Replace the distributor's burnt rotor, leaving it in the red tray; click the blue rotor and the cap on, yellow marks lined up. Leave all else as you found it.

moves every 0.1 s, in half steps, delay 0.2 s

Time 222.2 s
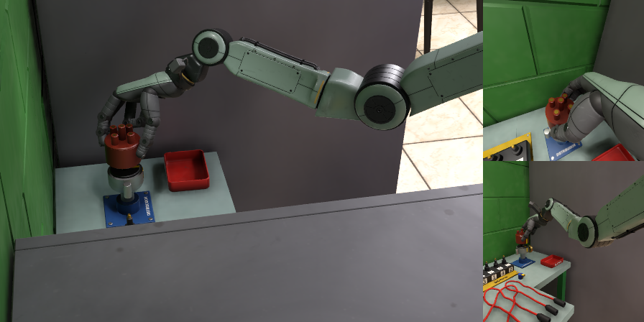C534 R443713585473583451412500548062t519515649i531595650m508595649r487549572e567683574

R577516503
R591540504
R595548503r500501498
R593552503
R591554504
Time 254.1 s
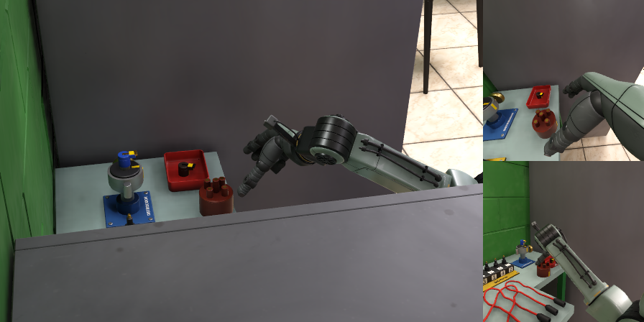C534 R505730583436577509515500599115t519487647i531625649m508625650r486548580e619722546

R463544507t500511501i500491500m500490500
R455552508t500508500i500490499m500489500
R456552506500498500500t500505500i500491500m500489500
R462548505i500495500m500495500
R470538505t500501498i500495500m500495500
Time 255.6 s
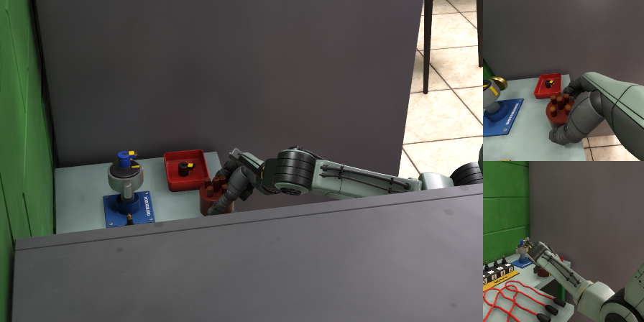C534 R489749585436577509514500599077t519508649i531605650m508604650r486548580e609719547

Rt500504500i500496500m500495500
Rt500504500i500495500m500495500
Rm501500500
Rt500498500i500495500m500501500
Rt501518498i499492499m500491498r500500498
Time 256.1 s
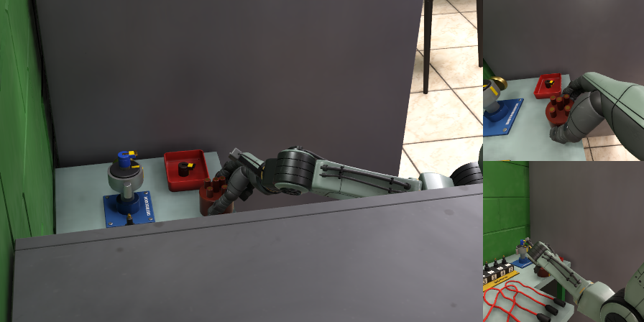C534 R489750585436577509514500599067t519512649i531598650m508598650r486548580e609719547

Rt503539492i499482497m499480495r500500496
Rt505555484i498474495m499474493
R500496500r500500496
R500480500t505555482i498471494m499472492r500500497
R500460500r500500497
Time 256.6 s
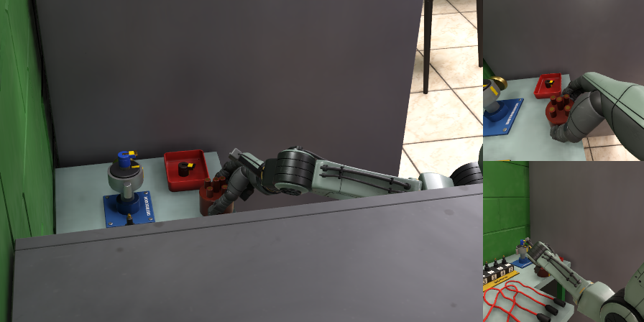C534 R489749585436577509514500599062t520515649i531596650m508597649r486548576e609719547

R500434498r500501497
R498414498
R485404499r500501497
R471406498
R448416498i497471494r500501497
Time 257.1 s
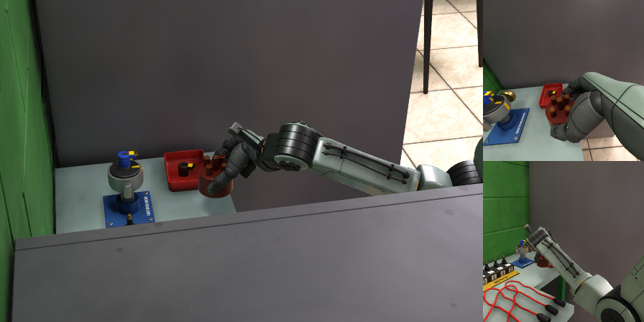C534 R488730585436577509514500599062t519515649i531596650m508597649r486550571e604717547

R432428497
R420436498
R413446497r500501499
R409458496
R407470497500498502500
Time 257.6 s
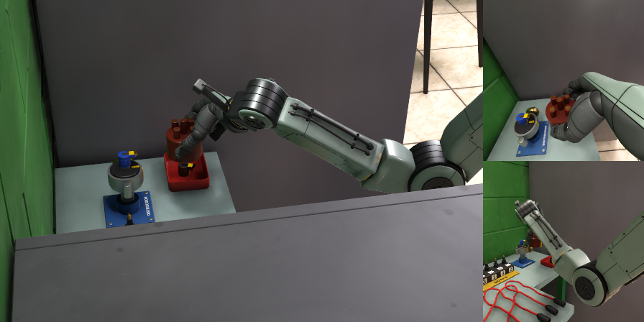C534 R468711585437577509514500599062t520515649i530596650m507597649r486551568e582704547

R411482498
R418494498
R436510498
R463530498
R484532500
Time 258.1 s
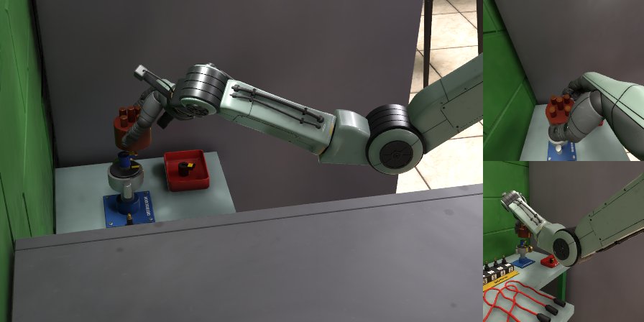C534 R446707584436577508513500599062t520515649i530596650m507597649r486551568e567689547

R496518501
hold
hold
hold
hold
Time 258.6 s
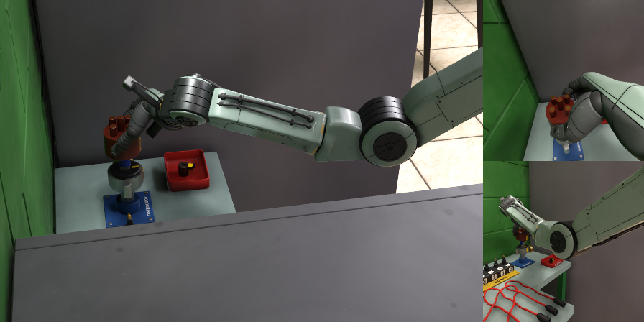C534 R443712584436576508513500599062t520515649i530596650m507597649r486551568e563685547

R500502500
R500508498500496498500
R500516498501494496500
R500526500
R500532500
R502532500
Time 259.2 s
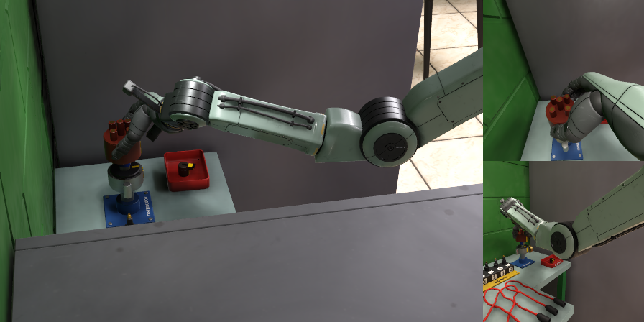C534 R443716583437578507511500599062t520515649i530596650m507597649r486551568e564686547

R502528500
R500522500t504554482m500472492
R500518500
R500518500
R500526500
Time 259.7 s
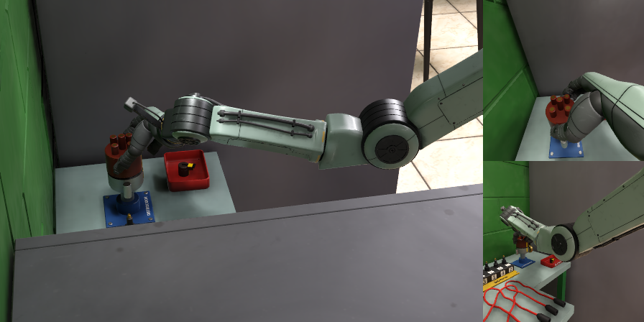C534 R443722583437578507511500599062t519515649i530596650m508597649r486551568e565686547

R500544500
R500560500
R498562500
R496556499t503554482
R496536499
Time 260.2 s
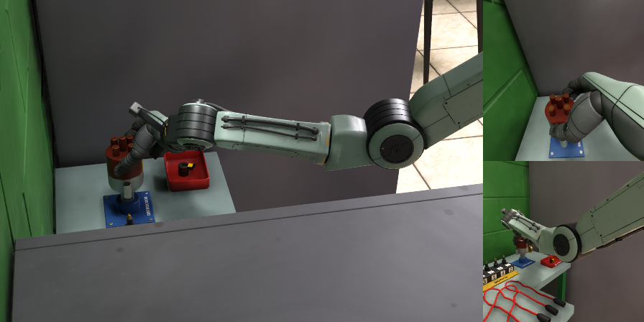C534 R443724583435575507510499600062t522515649i532596650m509597649r486551568e565687547

R496514499
R496502499
R496494499
R498492498
hold
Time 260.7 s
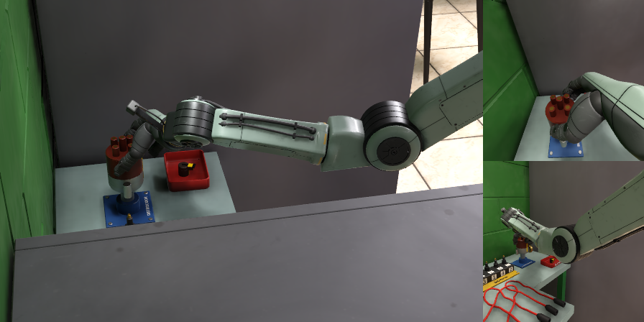C534 R443723583437577507510499599062t520515648i531596650m508597649r486551568e565688547

R498494498500500500500
hold
R502498500
hold
Rt506554482
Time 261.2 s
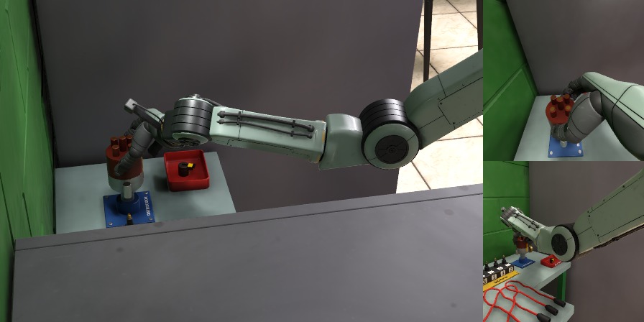C534 R443723583438578507510500599062t519515648i530596650m508597649r486551568e565687547

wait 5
Rt506553484i498472494m499473492
Rt503526496i499487498m500486497
Rt500500499i499500500m500499500
Rt500499500i500501500m500501500
hold
Rt500501500i500501500m500501500
R500500500t501500500i500501500m500501500
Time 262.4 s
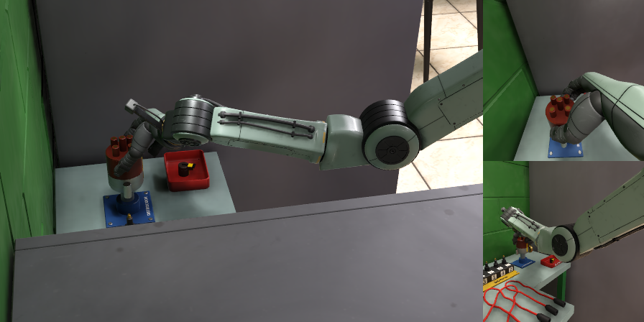C534 R443723583437578507510500599067t520512648i531599650m508599650r486551568e565687547

Rt500496500i500505500m500505500r500499501
Rt500492500i500509500m501509500r500498506
Rt500491500i500510500m501511500r500497508
Rt500493500i500509500m500510500r500498508
Rt500497500i500504500m500505500r500499506
Ri500501500m500501500
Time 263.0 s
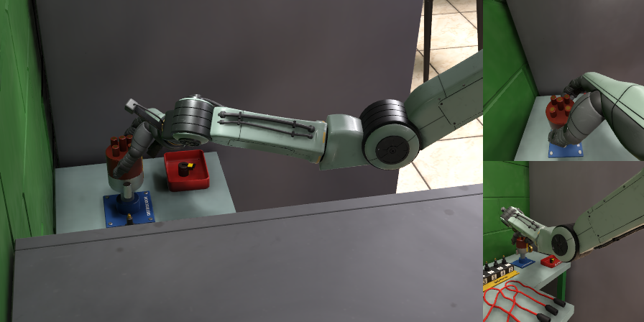C534 R443723583437578507510500599086t520504648i531609650m508609650r486549574e565687547

R508490498t500501500i500498500m500498500r500500502
R518472498i500498500m500497500
R532452497i500498500m500497500r500500501
R546438496
R552428494i500499500
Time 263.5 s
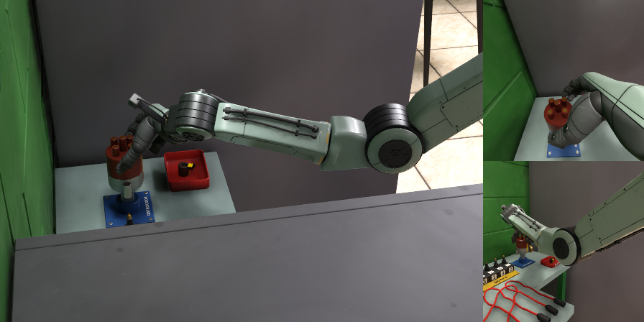C534 R447717583437578507510500599088t520503648i531610650m508610650r486548579e568690547

R554424494
R552422494
R548422495
R540434497
R532450497
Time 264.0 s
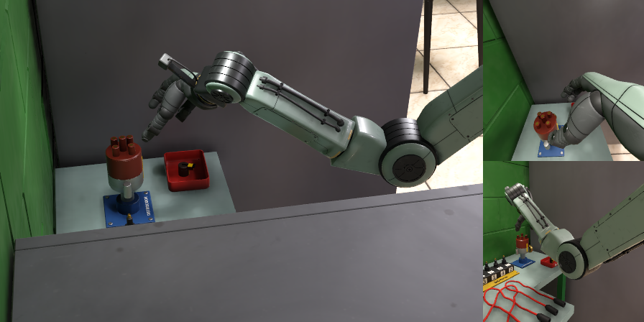C534 R460698581437577507510500599087t520503648i531609650m508609650r486548580e573696546

R520470497
R508486498
hold
hold
hold
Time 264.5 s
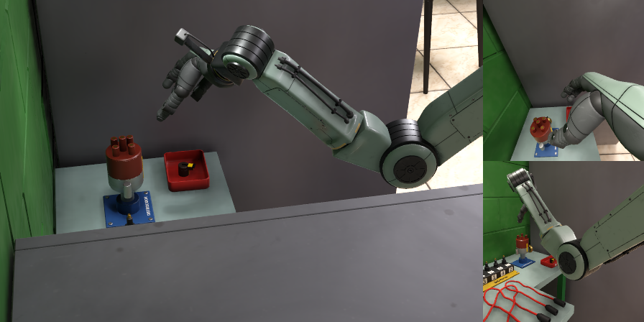C534 R466688581437578507510500599087t520503648i531609650m508609650r486548580e573696546

hold
hold
hold
hold
hold
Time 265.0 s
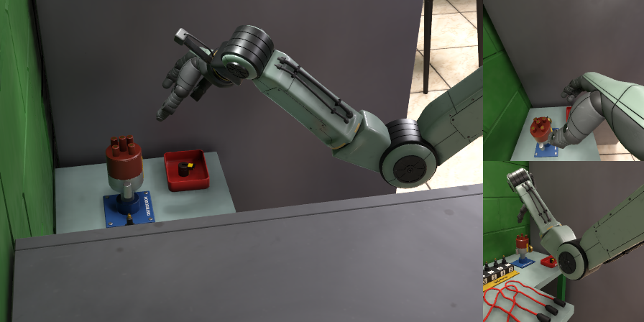C534 R466688581437578507510500599087t520503648i531609650m508609650r486548580e573696546

hold
hold
hold
hold
hold
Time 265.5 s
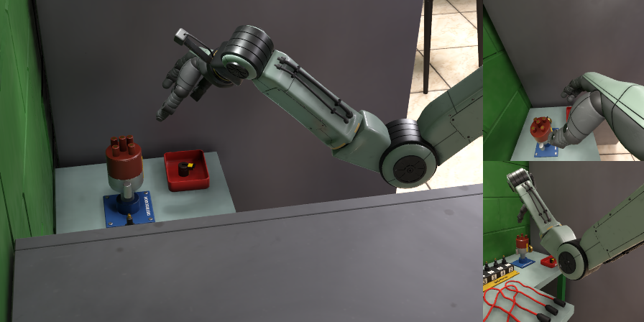C534 R466688581437578507510500599087t520503648i531609650m508609650r486548580e573696546

done
